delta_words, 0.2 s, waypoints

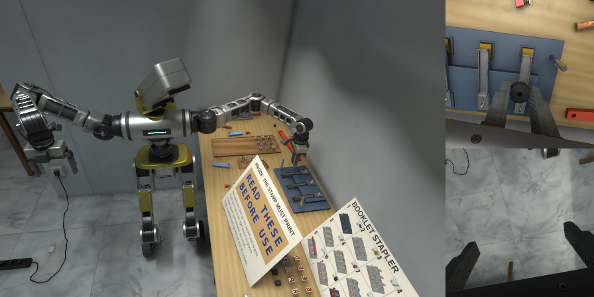R -562 685 700, 0 100 0, 99 0 16, 110. L 386 879 1015, -2 100 0, -6 0 100, 24. Base. Camera 1009, 2 63 78, 100 -4 0

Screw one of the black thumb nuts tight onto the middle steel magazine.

R right 0 L right 41 down 4 near 20 ccw 15 tipright 1 close 6 B500500500
